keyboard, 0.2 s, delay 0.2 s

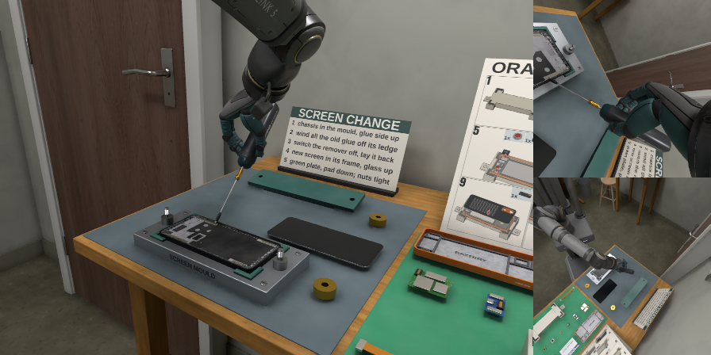R -24 167 588, 22 92 32, -83 0 56, 21, tips 11 22 104, 19 55 105, 5 56 106. Base. Camera 286, 1 34 94, 100 -2 0

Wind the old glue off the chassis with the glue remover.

> a2 x15
